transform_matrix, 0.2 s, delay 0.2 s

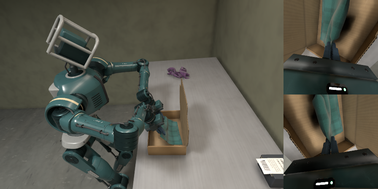R 457 -60 77, 49 1 -87, 87 2 49, 4. L 454 69 76, 50 1 -87, -87 -1 -50, 4. Base. Camera 486 -761 828, -14 82 -56, 99 9 -11
right matrix: -0.022 0.873 0.487 0.457 1.000 0.019 0.011 -0.060 0.001 0.488 -0.873 0.077; gripper: 0.004
left matrix: 0.015 -0.867 0.498 0.454 -1.000 -0.010 0.012 0.069 -0.006 -0.498 -0.867 0.076; gripper: 0.004
base: 0.000 0.000 0.000

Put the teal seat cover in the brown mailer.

right matrix: -0.017 0.931 0.366 0.439 1.000 0.013 0.013 -0.060 0.008 0.366 -0.931 0.055; gripper: 0.006
left matrix: 0.014 -0.928 0.373 0.437 -1.000 -0.011 0.009 0.069 -0.004 -0.373 -0.928 0.054; gripper: 0.000
